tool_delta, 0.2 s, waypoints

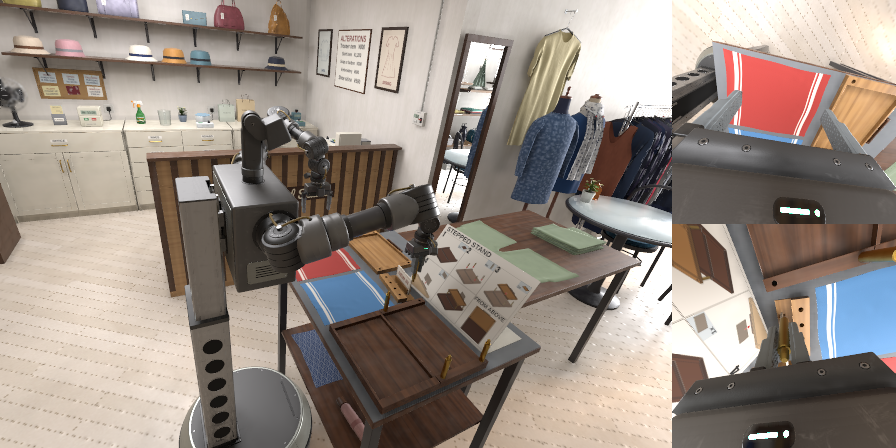R 367 705 1066, 0 100 1, -91 0 -41, 15. L -36 642 1411, 0 100 0, 90 0 43, 110. Base. Camera 854, 4 45 89, 100 -8 0

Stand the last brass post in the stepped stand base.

R550492528500501496485 L500500501500500499500 B500500500
